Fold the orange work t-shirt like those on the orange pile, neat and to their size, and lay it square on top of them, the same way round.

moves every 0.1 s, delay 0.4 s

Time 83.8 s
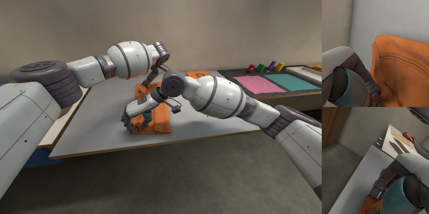C542 R474599325482598498402482487028t521534653i530582654m506583654e615579313 L476596418436577492477470407000t520454654i525435655m506438654e422541319 E492542

R514501501500500497500
R514501502500500497500
R515501502500500497500
R514500502500500497500 L501500500t504480493i504514495m500501498
R514500502500500497500 Lt502497497i503497499m500489500
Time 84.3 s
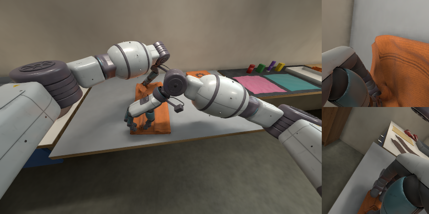C542 R478599326485599498402485487028t521534653i530582654m506583654e618578312 L476596418436577492477470407000t520454654i525435655m506438654e422541319 E492542

R514500502500500497500 L502500500t501509499i503491499m500481501
R514499502501500497500 L502500500t500512499i501483500m500482501
R513499502501500497500 L503500499t500513501i501481500
R512499501e508492497 L502500499t500506500i500491500m500497500
R508500501500500499500 L502500500t500501500
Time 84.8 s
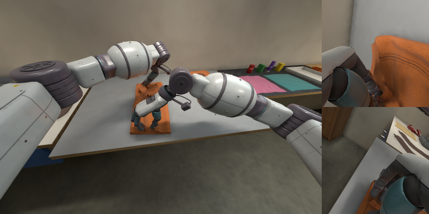C542 R485600326490600498401490487028t521534653i530582654m506583654e622576310 L476596418436577492476470407000t521455654i529435656m506436653e423541319 E492542

R505499501500500499500t500498500i500502500m500502500 L502500500m500499500
R505498501500501499500t500495500i500506500m500505500 L502498500500500499500t500504500i500497500m500496500
R509496502500502499500t500494500i500506500m500505500 L503497499500499497500t500507500i500493500m500492500
R515492504500504499500 L504492499502498495500
R521488507500507499500 L506488498503497493500e492495498
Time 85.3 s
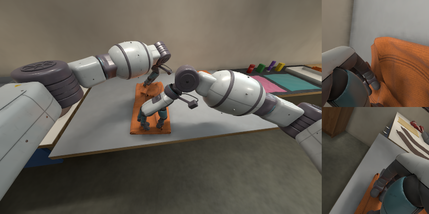C542 R492599327494600499401494487028t521534653i530582654m506583654e626572308 L477596418436577492477470407028t521466653i530417655m506419654e423541320 E492542

R526484511500509499500 L504483497503496490500
R529482513500510499500 L500480496503495489500
R530480515499510499500 L496480495504495488500
R529479517499510499500 L491482495504495488500
R528479518500510498500e517482488 L488484495504495488500
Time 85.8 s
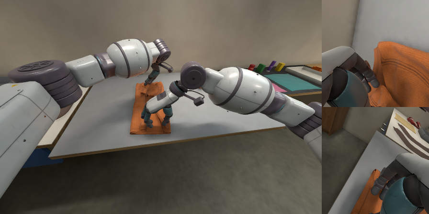C542 R498596329496600500400496492039t521528653i530588654m506588654e631570305 L480594418442581492477474406041t521472653i530411655m506411654e422540319 E492542

R528480518500510498500e516482488 L485486494504495488500
R528480517500510498500e515484488 L483487494504495488500
R527480517500510499500e512487489 L482489494503495489500
R524481517500509499500e510488491 L483490495503496490500
R521483515500508499500 L486492496503496491500
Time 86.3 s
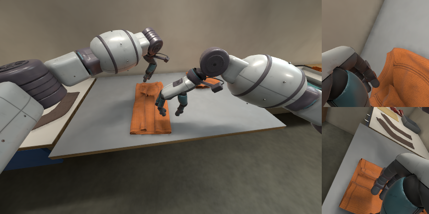C542 R513586337497600500401497510039t521528653i530588654m506588654e641562297 L478584415460592493481485403042t521473653i530411655m506411654e410540316 E492542

R514488510500505499500 L490495497502497493500
R509493507500503499500 L493497498501498496500
hold
hold
R500500500
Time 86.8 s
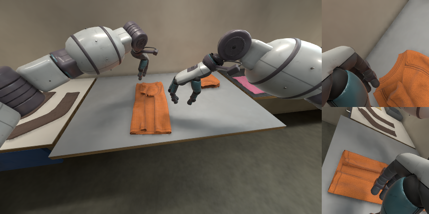C542 R526576346499600500404499527039t521528653i530588654m506588654e648555292 L470579413479598497487495401042t521473653i530411655m506411654e396543309 E492542

hold
hold
hold
L498502499500500499500t500499500
L495504498500499497500t501495500i500503500m500501500
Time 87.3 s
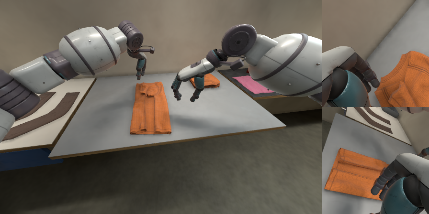C542 R529574347500600500404500529039t521528653i530588654m506588654e648554291 L469578412483598498488496401042t521473653i530411655m506411654e393544308 E492542

L489507496500498495500t500499500i500502500e486504492
L486509494501497494500t500498500i500502500e482508489
L483513493501496493500t501492499i500506499m500503500e479513486
L484516493501496492500t500501500i500501500m500499500
L485519494501496492500m500501500
L488520494502496492500
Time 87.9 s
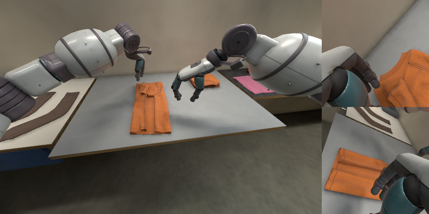C542 R528574347500600500404500529039t521528653i530588654m506588654e648554291 L466580411487599498490496401038t521470653i530413655m506411654e391545306 E492542

L492522495501496492500
L494522496501496491500i500499500
L498521498501496492500
L500520498501496493500e493513491
L503514499501497495500
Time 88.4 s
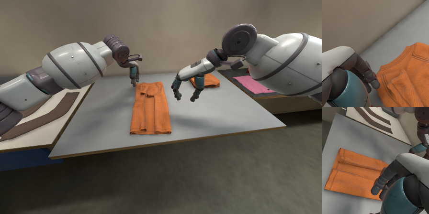C542 R529574347500600500404500529039t521528653i530588654m506588654e648554291 L459589408501600500497500400037t521471653i530414655m506413654e380553299 E492542

L502509500501499497500
L503505500
L504502500
L508500500499501502500
L512499501499502503500
